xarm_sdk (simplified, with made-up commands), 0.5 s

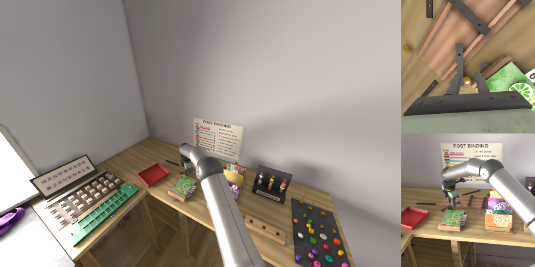R 768 134 60, 24 -7 -97, -95 -22 -22, 34. Base. Camera 24 139 736, 88 -11 -46, -12 -99 0
arm.set_servo_cartesian([768.3, 134.0, 60.3, -167.4, -6.6, -78.3])
arm.set_gripper_position(260)
base.move(0.0, 0.0, 0.0)

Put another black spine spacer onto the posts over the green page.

arm.set_servo_cartesian([798.5, 130.1, 47.5, -168.4, -8.1, -84.5])
base.move(-0.1, 0.1, 0.0)
